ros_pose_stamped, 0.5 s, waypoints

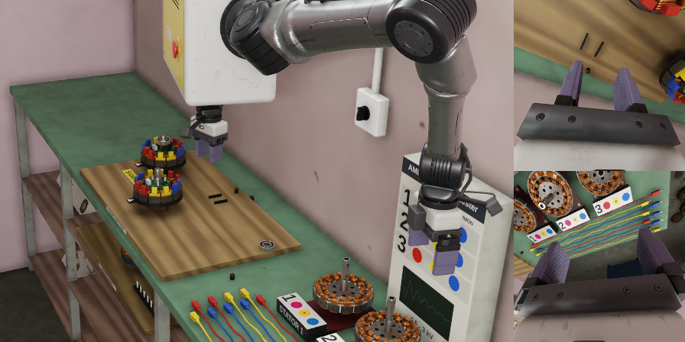R 301 -446 1135, 0 0 -100, 0 -100 0, 94. L 76 438 960, 0 0 -100, -52 85 0, 43. Base. Camera -350 -1648 1893, 24 88 -42, 97 -24 4
right_pose: {position: {x: 0.3014, y: -0.4464, z: 1.1345}, orientation: {x: -1.000, y: 0.000, z: 0.000, w: 0.000}}
right_gripper: {position: 0.0940}
left_pose: {position: {x: 0.0762, y: 0.4384, z: 0.9596}, orientation: {x: -0.271, y: 0.963, z: -0.002, w: 0.000}}
left_gripper: {position: 0.0430}
base: {forward: 0.0000, left: 0.0000, turn_left: 0.000}

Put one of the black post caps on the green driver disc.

right_pose: {position: {x: 0.3013, y: -0.4467, z: 1.1346}, orientation: {x: -1.000, y: 0.000, z: 0.000, w: 0.000}}
left_pose: {position: {x: 0.2073, y: 0.4553, z: 0.8520}, orientation: {x: -0.115, y: 0.993, z: -0.001, w: -0.001}}
left_gripper: {position: 0.0250}
